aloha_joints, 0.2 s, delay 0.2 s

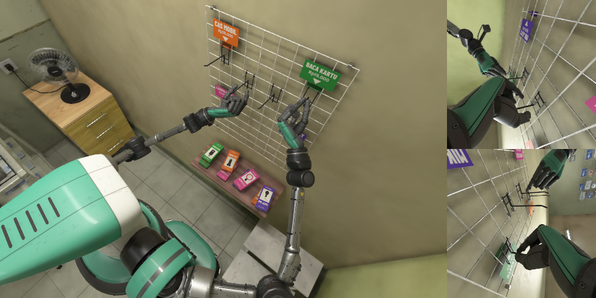R joints 86 63 -63 95 25 16 -44, 603 -222 651, 79 6 61, -6 100 -1, 0, tips 16 39 124, 16 54 126, 6 45 65, -10 42 57, -22 41 52. L joints 53 20 -38 104 -3 -14 -64, 595 2 561, 78 4 62, -5 100 0, 19, tips 15 -22 124, 15 -70 126, 6 -43 74, -10 -40 66, -22 -39 59. Torso joints 377. Base. Camera 101 -342 1131, 40 34 -85, 66 -75 1
[0.927, 0.346, -0.665, 1.807, -0.056, -0.245, -1.125, 0.20, 0.015, -0.022, 0.124, 0.015, -0.070, 0.126, 0.006, -0.043, 0.074, -0.010, -0.040, 0.066, -0.022, -0.039, 0.059, 1.508, 1.103, -1.103, 1.657, 0.442, 0.278, -0.766, 0.00, 0.016, 0.039, 0.124, 0.016, 0.054, 0.126, 0.006, 0.045, 0.065, -0.010, 0.042, 0.057, -0.022, 0.041, 0.052, 0.377, 0.000, 0.000, 0.000]

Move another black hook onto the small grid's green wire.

[0.997, 0.331, -0.677, 1.735, -0.039, -0.234, -1.120, 0.10, 0.015, -0.029, 0.124, 0.015, -0.063, 0.126, 0.006, -0.043, 0.074, -0.010, -0.040, 0.066, -0.021, -0.040, 0.059, 1.673, 1.089, -1.289, 1.551, 0.317, 0.412, -0.587, 0.00, 0.016, 0.047, 0.122, 0.017, 0.045, 0.123, 0.006, 0.045, 0.065, -0.010, 0.043, 0.057, -0.021, 0.041, 0.052, 0.377, 0.000, 0.000, 0.000]
